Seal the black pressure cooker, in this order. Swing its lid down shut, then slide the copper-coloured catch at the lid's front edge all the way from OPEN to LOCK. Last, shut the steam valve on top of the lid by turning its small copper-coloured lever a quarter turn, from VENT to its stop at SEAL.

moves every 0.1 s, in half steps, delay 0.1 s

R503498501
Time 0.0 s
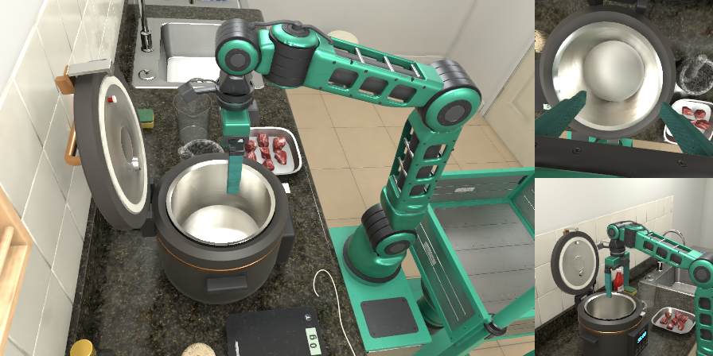C547 R496655396500600500483500599128e600602407

hold
R499494498499504503500
R492488493500510504500
R483478491500516507500
R474472487497524511500
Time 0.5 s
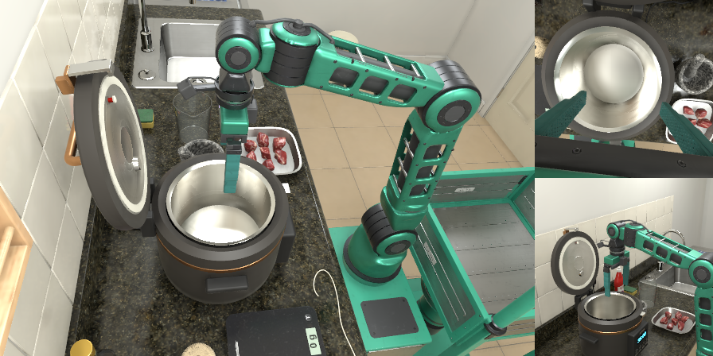C547 R494654395498600500488500599128e600602407

R470462485497530515500
R465456479496534516500
R462448474492540518500
R459444473489544520500e457506493
R458436471487546521500e458508494
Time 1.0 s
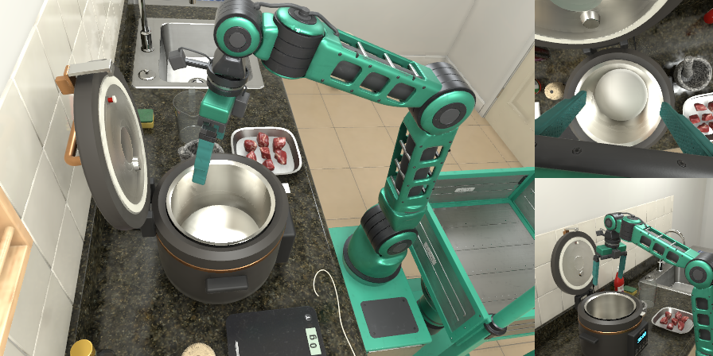C547 R483641389481598497525508597128e596603405

R456430472483548523500e456508491
R459428464481548523500e456508488
R461424465476548523500e456508488
R464426465473546522500e455508489
R468424468472546520500e456510488
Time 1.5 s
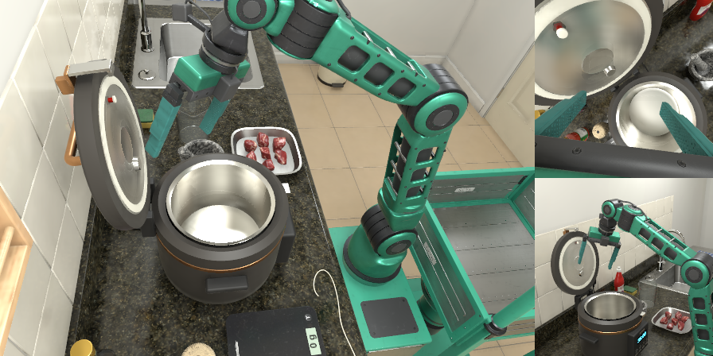C547 R471621380460591492561533572128e592604404

R473426469472542519500e456510488
R478430469471538517500e459510489
R482434473472534516500e460510491
R486442476473530513500
R491450480476524511500
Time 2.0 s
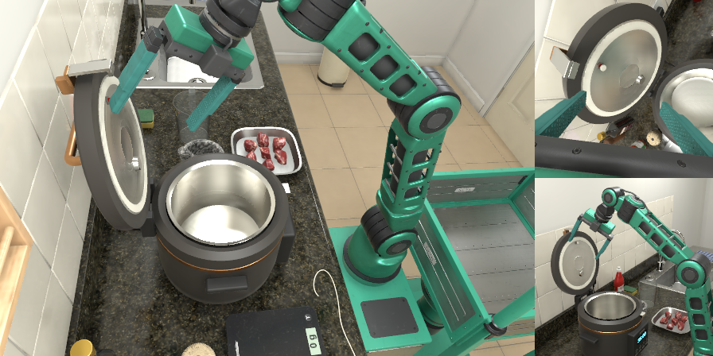C547 R465603373444582486574557535128e589604402

R494460485480518509500
R497468488485514506500
R499478494491510505500
R500490493
hold
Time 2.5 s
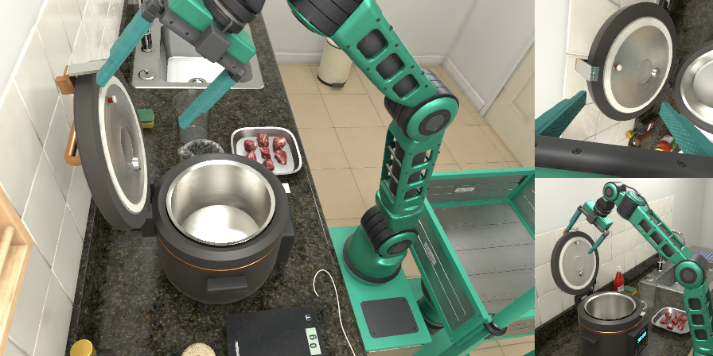C547 R463596370438577484574564519128e588605401

hold
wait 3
R504498500
R507498500
hold
R506496499
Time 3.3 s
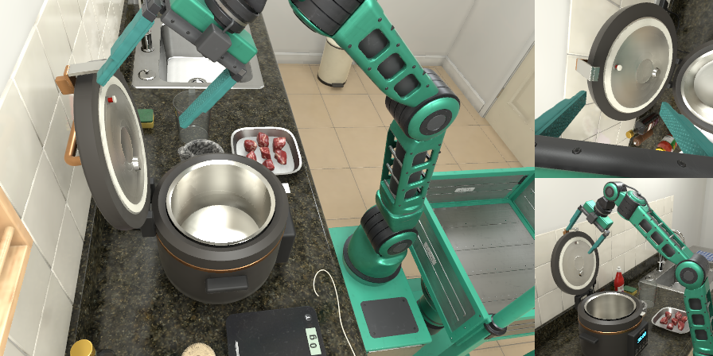C547 R463596370438577484574564520128e589604402

hold
hold
R483498494500500500467
R461498488
R451502487
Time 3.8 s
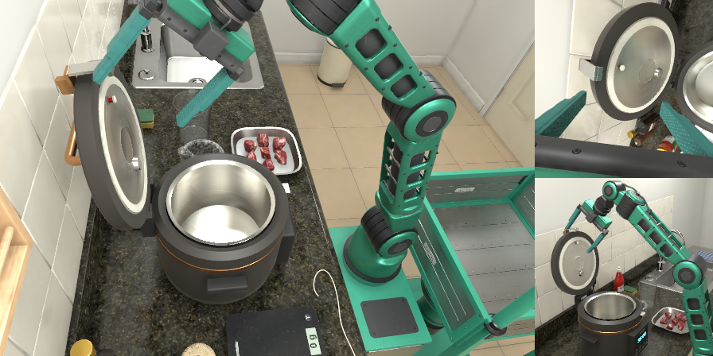C547 R459596369438577484574564520127e582606400

R454498487
R449512488498502501500
R445528488
R460540491
R479548496
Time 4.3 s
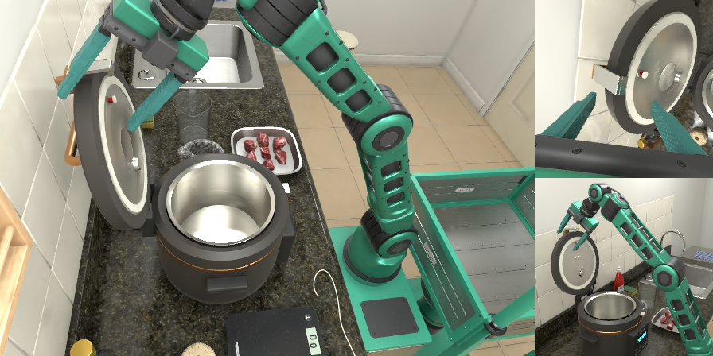C547 R445601366438577484575564519095e568611396

R511532503501500502500
R533518506501500502478
R551496505500500500500
R558490508501498495470
R563488510
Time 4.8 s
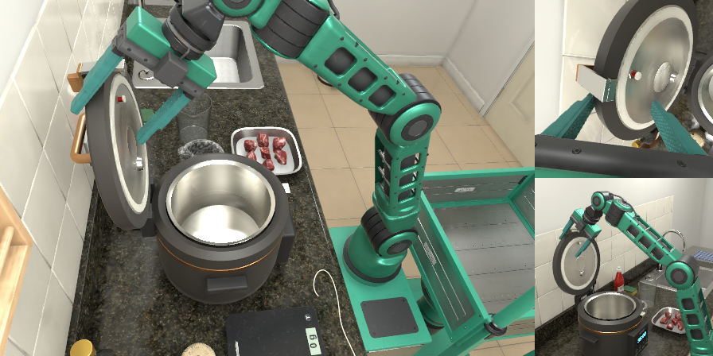C547 R453603367438576484574564520071e582606400

R571498512500500493487
R586498513
R589504514501498497500
R596506514499498503500
R594514515499498505500
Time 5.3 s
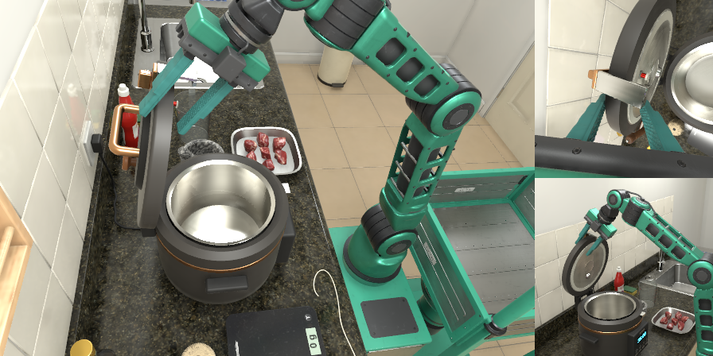C547 R474605371439577484575563520058e605602406

R596518514
R590524513498498504500
R585536511498496504500e573508532
R580544512499496505500e570512534
R573558511499498505500
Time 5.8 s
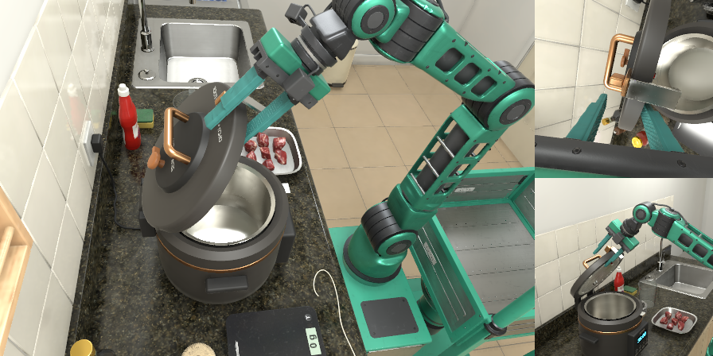C547 R497614374435573481570568521058e636604415

R570564510499498505500
R568570510499496503500
R565576509499496503500
R561580509499498503500
R555580508499498503500
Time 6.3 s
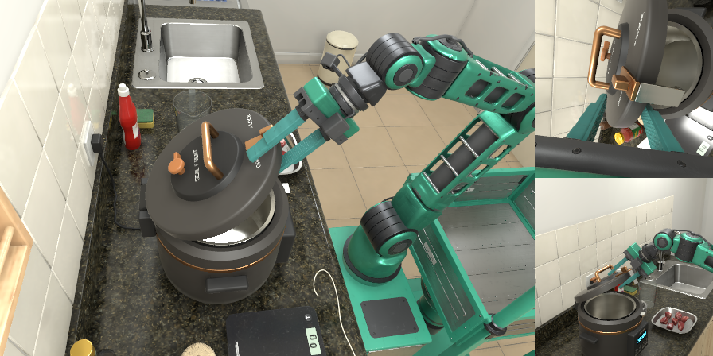C547 R514635377432570478566572522058e659613424

R548582507499498503500
R541580507499498503500
R533574504499498503500
R525566504499498503500
R518552503
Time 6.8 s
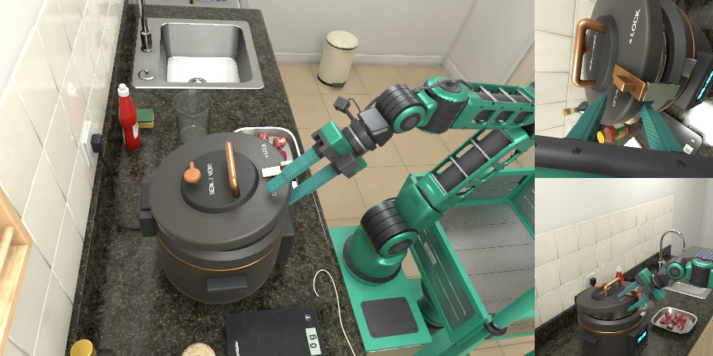C547 R523657378430567476563574522058e673621429

R515540503
R514524504
R514512504
R513504502
R513500502
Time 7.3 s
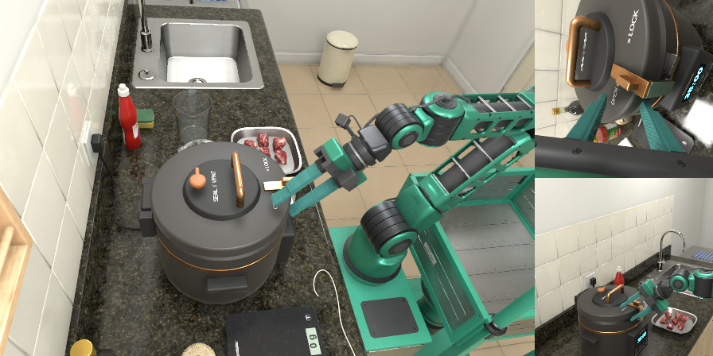C547 R526664378430567476563574522059e676623430

R519494505501498495500
R525492507504498491500
R517498506505500493500
hold
hold
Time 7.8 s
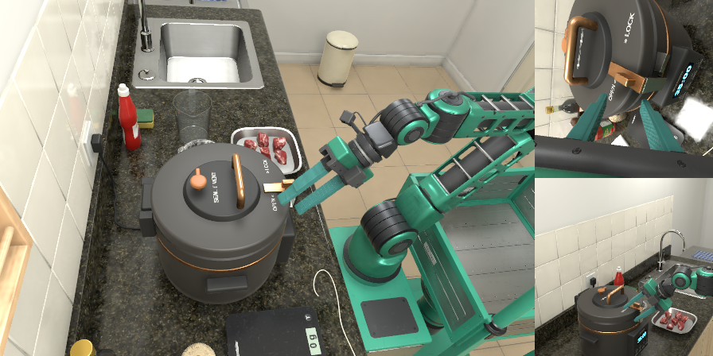C547 R529664380433571477567571524058e677624431

hold
R512498509502510487500
R523498519505520476500
R524498526506522474500
R522498531507520475500
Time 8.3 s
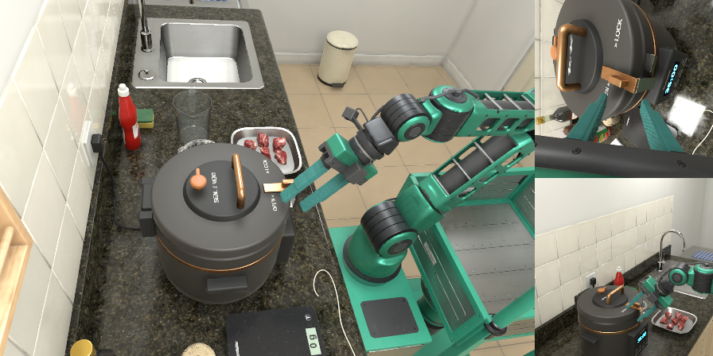C547 R533664383441580486578561518058e674621427

R514498536504514484500
R502498536
R498498536
R497498534
R498498529
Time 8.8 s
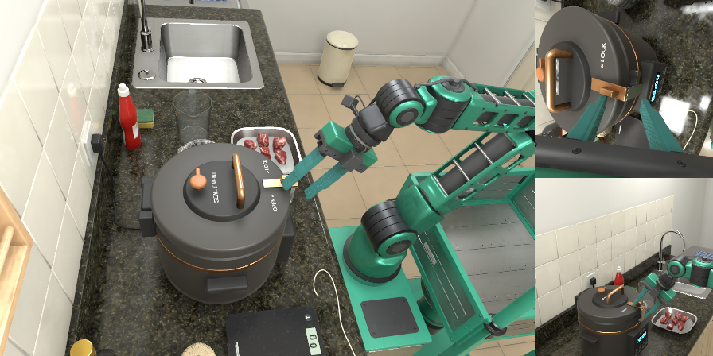C547 R533664391446584491583554514058e673620424

R499498522
R501498513
hold
hold
R502486496501502497500
R498468489502502492500
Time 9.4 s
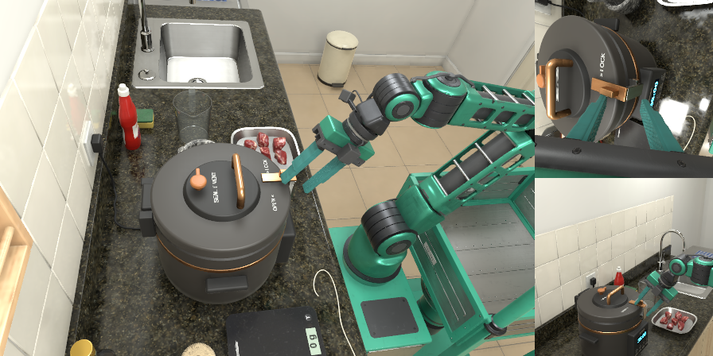C547 R533664395447584491583554514058e672620424

R482444485502500483500
R461428488502500476500
R442424487504500475500
R430432487503498477500
R418448485503498477500
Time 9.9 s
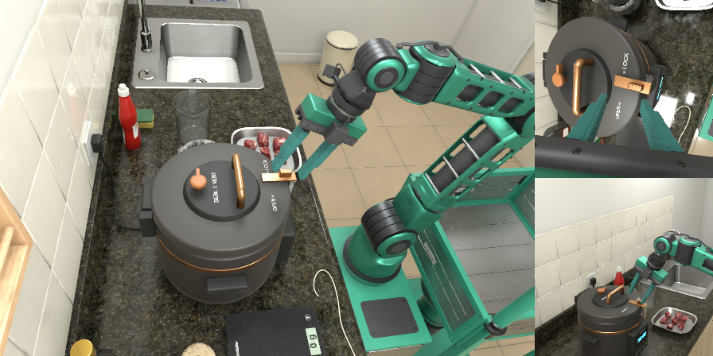C547 R523647391463593493591538516058e646607417

R408464484503498477500
R402484482503500477500
R400496483505500476500
R402510482506498478500
R408520484505498481500
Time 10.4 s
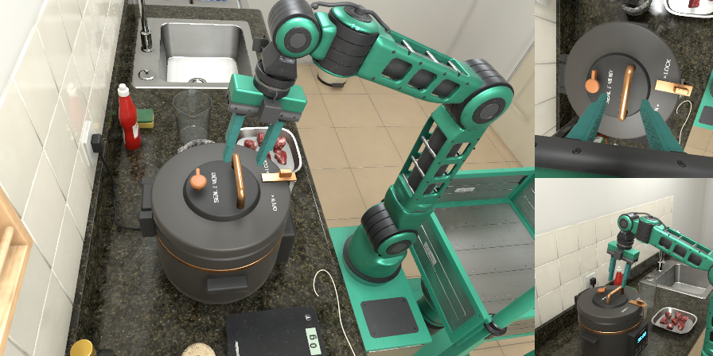C547 R497641387485599496597516517058e603602407

R426538483505498481500
R446554490504500484500
R471560494503500489500
R489558497501500495470
R499540498
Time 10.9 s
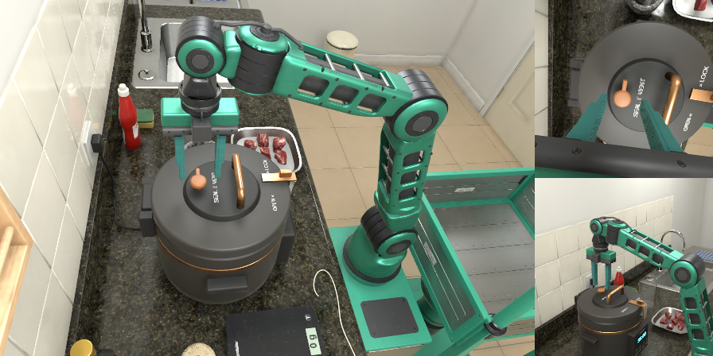C547 R481653384500600500598500518058e583606402

R502518499
hold
hold
hold
hold
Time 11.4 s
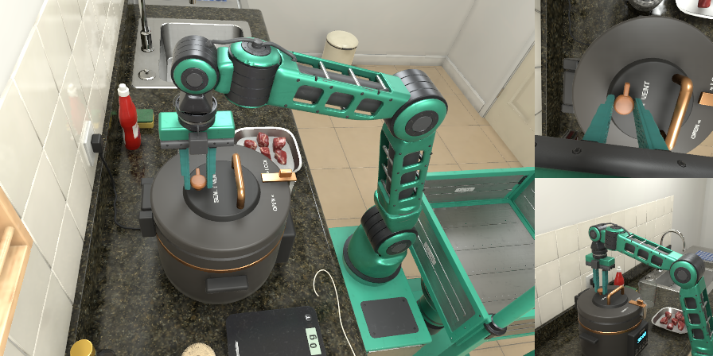C547 R481658384500600500598500518034e583606402

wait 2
R504498500500484500500
R504498500500462500500
R504498500500432500500
R504498500500406500500
R504498500500394500500
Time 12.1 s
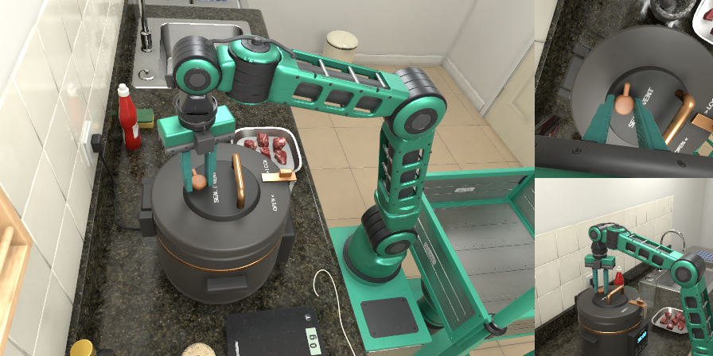C547 R481658384500600500578500563034e583606404

R504498500500394500500
R503498498499392498500
R503498498499396498500
R503498498500408500500
R503498498498424501500
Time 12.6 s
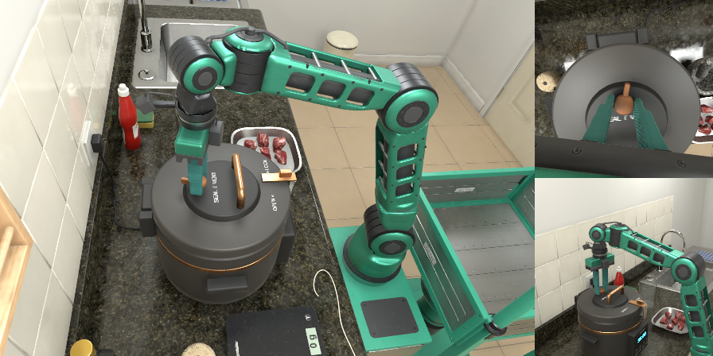C547 R481658384500600500492500600034e581606408

R503498498500458500500
R503498498500486500500
hold
hold
R505496497497500499540
R505496497497500499540
